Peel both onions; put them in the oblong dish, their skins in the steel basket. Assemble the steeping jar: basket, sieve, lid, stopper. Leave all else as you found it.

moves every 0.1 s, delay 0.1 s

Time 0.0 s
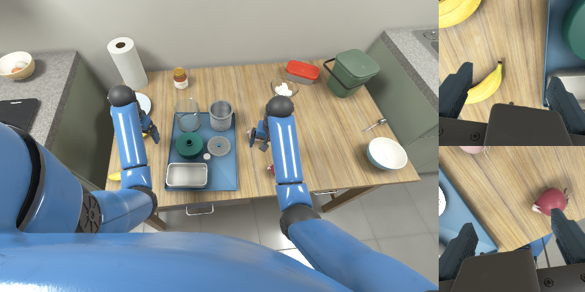C560 R543681351500600500596500474094e550642273 L426681362500600500596500474094e444648288

hold
R500497500 L500497500
R500490500e500491500 L500490500e500491500
R500482500e500482500 L500482500e500482500
R500476500e500478500 L500476499e500478500
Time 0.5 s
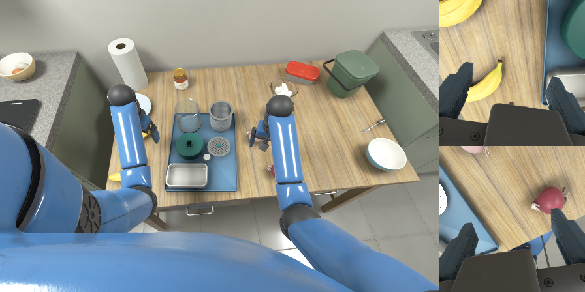C560 R543680351500600500596500474094e550642273 L426681362500600500596500474094e443648288

R500475499e500479501 L500475499e500479501
R500477499e500480500 L500477500e500480501
R500482500e500480499 L500482500e500480499
R500490500e500483498 L500490500e501483498
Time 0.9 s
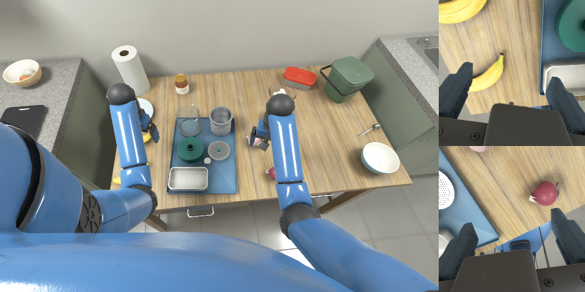C560 R543680351500600500596500474094e550642274 L426680362500600500596500474094e443648288

hold
hold
hold
hold
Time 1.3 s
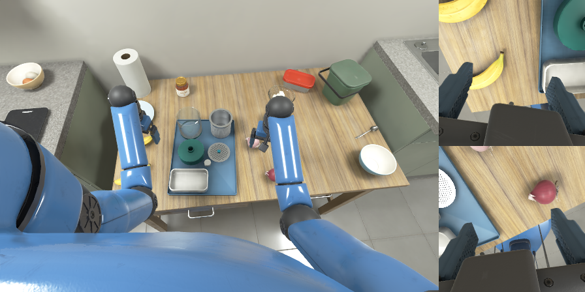C560 R543681351500600500596500474094e550642273 L426681362500600500596500474094e444648288

hold
B501498503
B506493512
B512485525
B518478538
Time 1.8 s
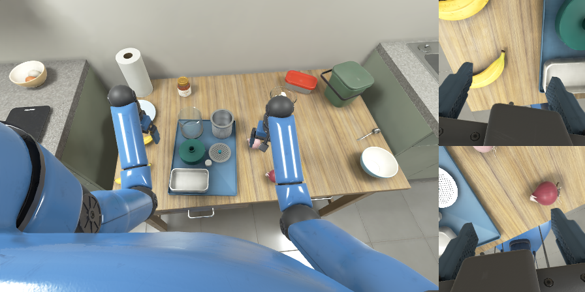C560 R544681351500600500596500474094e552642274 L427681362500600500596500474094e445648289

B524472548
B529467557
B533463565
B535461570
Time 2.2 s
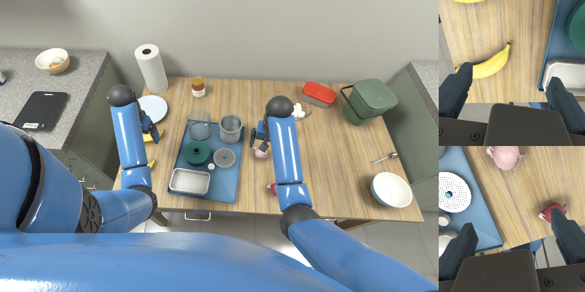C560 R543681351500600500596500474094e550642274 L426681362500600500596500474094e443648288

B536460572
B535460572
B534462569
B532464564
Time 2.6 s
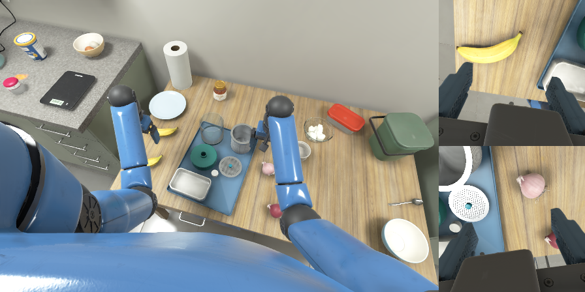C560 R543681351500600500596500474094e550642273 L426681362500600500596500474094e443648288

B528468557
B522473547
B517480536
B511487523
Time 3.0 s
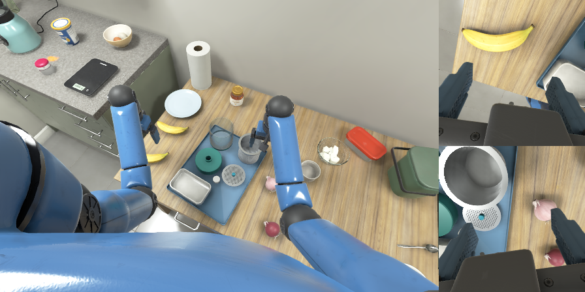C560 R542681350500600500596500474094e549642273 L426681361500600500596500474094e442648287

B505494511
hold
hold
hold
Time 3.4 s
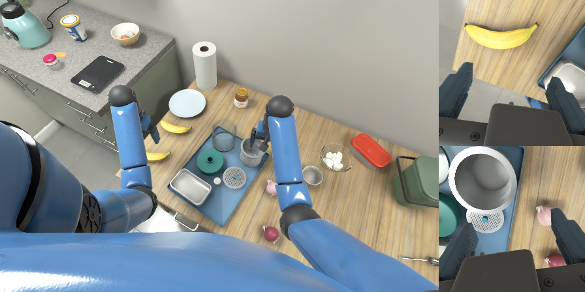C560 R543681351500600500596500474094e550642273 L426681362500600500596500474094e444648288

hold
hold
R505504495500497502500
R509509488500494503494
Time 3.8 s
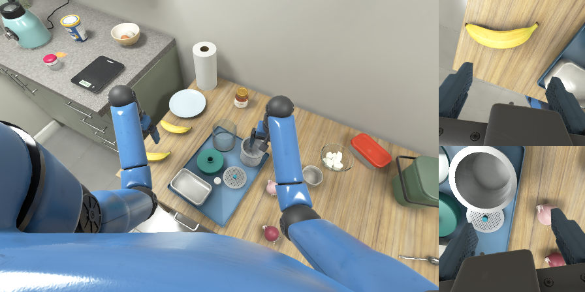C560 R544682350499600500597501475094e551643272 L426681362500600500596500474094e443648287

R514515480500491505500
R518518475500488507489
R522522471501486508500
R523523469501485509495
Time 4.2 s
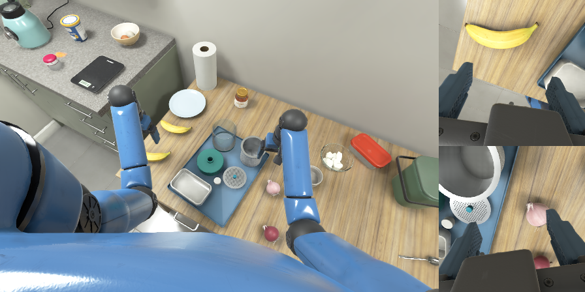C560 R551690340489599500599511492083e555647262 L426681362500600500596500474094e444648288

R523524468500485509500
R522524470500486509497
R517526474500488507500
R510527480500491505500
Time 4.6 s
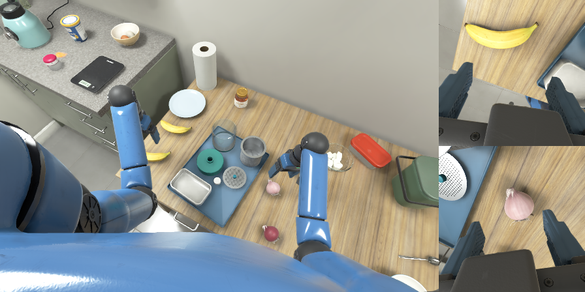C560 R560701327476597497596524513075e558650251 L426681362500600500596500474094e443648288

R503524488500495502500
R499517496
R498509500
hold
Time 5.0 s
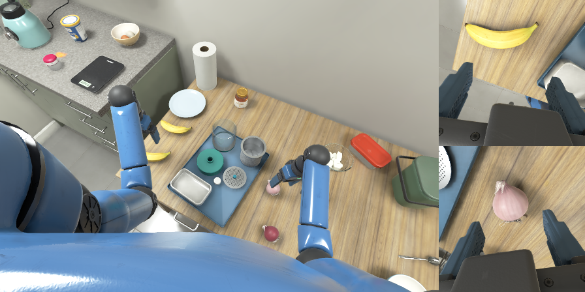C560 R561709324475597495595526518075e558651248 L426681362500600500596500474094e444648288

R500500500500500500500
hold
R500500499500499500500 L501500500
R498504500500496500500 L507499501503504500500
R496510500499492500500 L513499502505508499496
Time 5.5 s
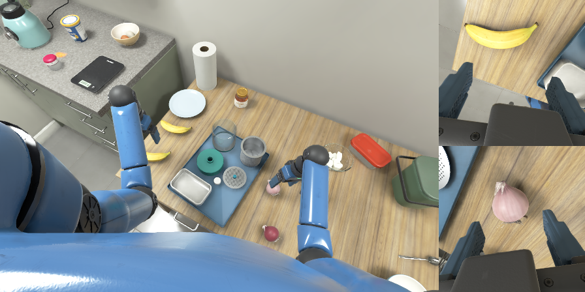C560 R560710324475597495594526520075e558651249 L428681362500600502596501471094e444648287

R495515499500491500500 L519499502504510499500
R494517499500492500500 L523499503502512498493
R495517498500495500500 L525499502502513497500
R496515499500498500500 L526498502502514497490
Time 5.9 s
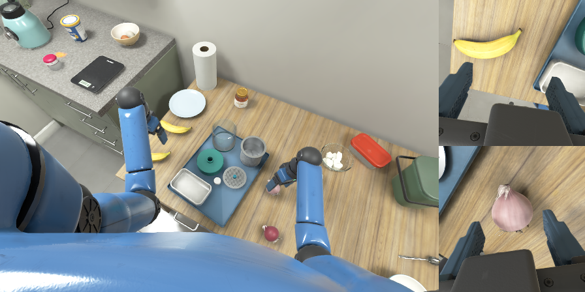C560 R558717323475597491592526531075e558651250 L437681363504600506589499455087e446649285

R497513498 L526499502501514497500
R497510499500500500460 L527499502501514497500
R498505499500500500460 L527498502501514497500
R499501500500500500460 L526498502501514497495
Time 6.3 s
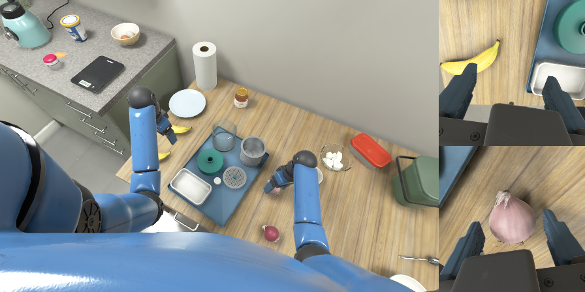C560 R557721323475596491591526531065e558650250 L449680364509599507577497437084e448649285

R500500500500500500460 L526499502501514497500
R500500500500500500460 L527499502500514497497
R500500500501500500460 L527499502500514497500
R500500500500500500460 L526498501501514497500
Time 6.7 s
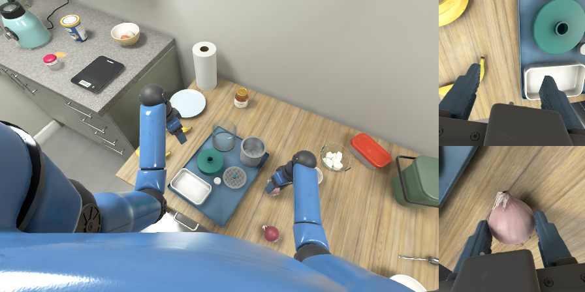C560 R557721323475597491591526531056e557651250 L461680365515599504562494421076e451649287

R500500500500500500460 L526498501501514497500
R500498500 L526499502500514497495
R500492500 L526499502500514497500
R500484501501500500500 L526498501500514497497
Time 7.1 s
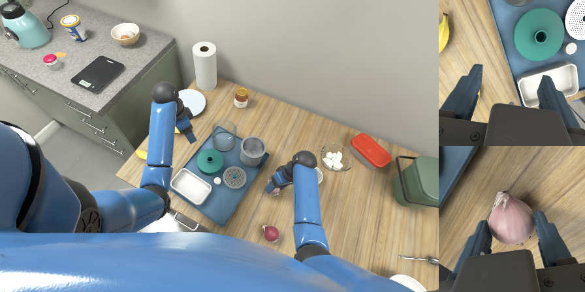C560 R557720323476597491591526531056e557651250 L472680365519598501543493410071e453648289

R499476503505498502500 L526498501500514497500
R497470505509497505500 L526498501500514497497
R496468507512496506500 L526499501500515497500
R496469509514496506500 L526498501500515497500
